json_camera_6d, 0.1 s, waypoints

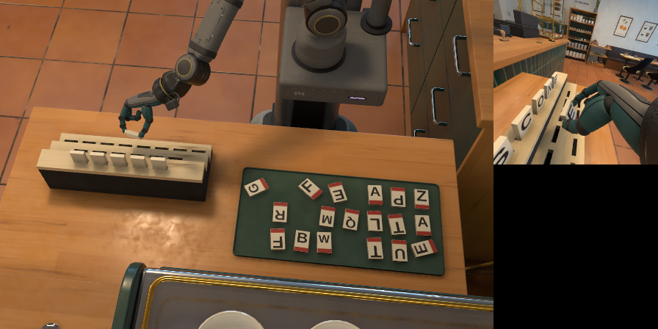R -272 -81 1424, -25 86 45, -94 -32 9, 17, tips 12 19 104, 16 59 105, 6 37 53. Base. Camera 1334, -1 -51 -86
{"arm": {"position": [-0.272, -0.081, 1.424], "rotation": [-0.218, 0.401, -0.890, -0.943, -0.322, 0.086], "gripper": 0.017, "thumb": [0.012, 0.019, 0.104], "index": [0.016, 0.059, 0.105], "middle": [0.006, 0.037, 0.053]}, "base": [0.000, 0.000, 0.000]}

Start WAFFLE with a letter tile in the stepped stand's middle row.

{"arm": {"position": [-0.354, -0.082, 1.427], "rotation": [-0.074, 0.196, -0.978, -0.968, -0.249, 0.023], "gripper": 0.000, "thumb": [0.017, 0.045, 0.095], "index": [0.017, 0.033, 0.095], "middle": [0.006, 0.037, 0.054]}, "base": [0.001, 0.000, 0.001]}
